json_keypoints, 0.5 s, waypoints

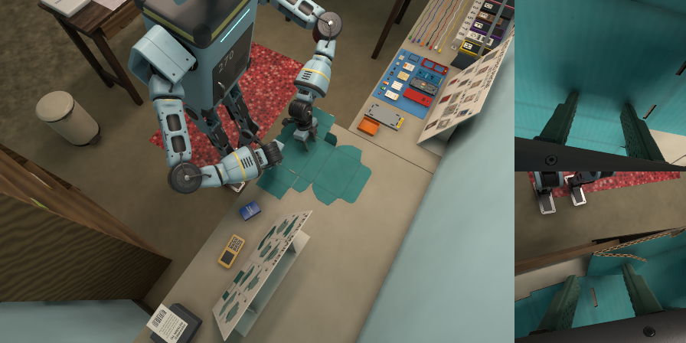R 348 -148 40, -16 41 -90, 5 91 41, 50. L 456 -11 17, 36 -2 -93, 7 100 0, 49. Base. Camera 598 -639 1120, -23 33 -92, 86 52 -3
{"right": {"points": [367.6, -196.9, 148.1, 346.5, -179.8, 26.1, 349.9, -115.9, 54.5]}, "left": {"points": [413.1, -8.3, 129.3, 458.3, 23.7, 17.4, 453.8, -45.6, 17.3]}, "base": [0.0, 0.0, 0.000]}

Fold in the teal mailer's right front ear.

{"right": {"points": [397.4, -193.7, 148.1, 381.4, -179.5, 24.9, 384.8, -114.8, 51.9]}, "left": {"points": [414.3, -8.0, 116.8, 458.6, 24.7, 4.6, 454.0, -45.3, 4.3]}, "base": [0.1, -0.1, 0.000]}
